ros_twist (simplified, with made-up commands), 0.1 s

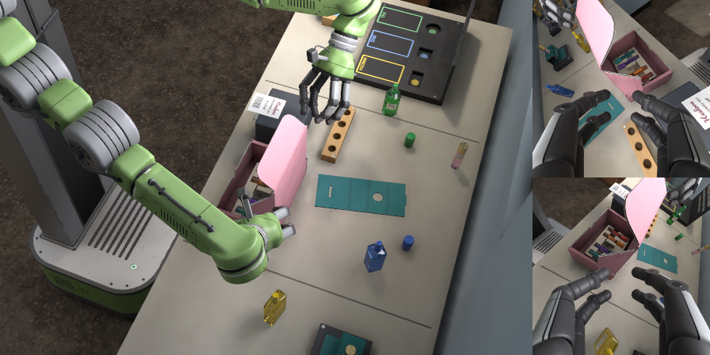R 621 -207 975, -7 67 -74, 84 44 32, 30, tips 18 -23 146, 18 23 146, -18 23 146, -18 -23 146. L 620 89 974, -7 -67 -74, -84 44 -32, 30, tips 18 23 146, 18 -23 147, -18 -23 147, -18 23 147. Base. Camera 852 -795 2094, -20 51 -83, 93 37 0

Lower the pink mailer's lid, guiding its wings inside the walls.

right_twist: {linear: {x: -0.014, y: 0.089, z: -0.002}, angular: {x: 0.04, y: -0.07, z: 0.00}}
right_gripper: {position: 0.029}
right_thumb: {thumb_x: 0.000, thumb_y: 0.000, thumb_z: 0.000}
right_index: {index_x: 0.000, index_y: 0.000, index_z: 0.000}
right_middle: {middle_x: 0.000, middle_y: 0.000, middle_z: 0.000}
right_ring: {ring_x: 0.000, ring_y: 0.000, ring_z: 0.000}
left_twist: {linear: {x: -0.012, y: -0.090, z: 0.000}, angular: {x: 0.00, y: 0.00, z: 0.00}}
left_gripper: {position: 0.030}
left_thumb: {thumb_x: 0.000, thumb_y: 0.000, thumb_z: 0.000}
left_index: {index_x: 0.000, index_y: 0.000, index_z: 0.000}
left_middle: {middle_x: 0.000, middle_y: 0.000, middle_z: 0.000}
left_ring: {ring_x: 0.000, ring_y: 0.000, ring_z: 0.000}
cmd_vel: {linear: {x: 0.000, y: 0.000}, angular: {z: 0.00}}
